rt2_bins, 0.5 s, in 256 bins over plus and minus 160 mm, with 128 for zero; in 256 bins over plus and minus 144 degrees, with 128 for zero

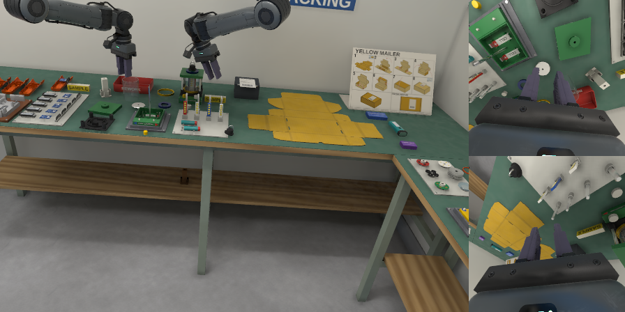R 245 -247 990, 0 -41 -91, 53 78 -34, 28. L 241 117 973, 0 0 -100, 57 82 0, 30. Base. Camera -1240 -282 1501, 86 -5 -51, 0 -100 9

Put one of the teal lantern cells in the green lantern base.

0 65 186 96 133 113 90 178 53 155 91 128 128 115 175 128 128 128
